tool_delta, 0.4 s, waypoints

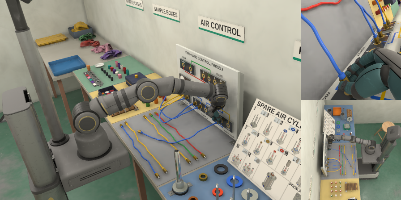R 228 791 1176, 35 94 -1, -45 17 88, 7, tips 16 31 104, 18 51 105, 5 51 105. Base. Camera 881, -6 48 88, 99 12 0

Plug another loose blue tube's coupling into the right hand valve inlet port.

R501499499500499500504t500498500i500503500m500503500 B500500500
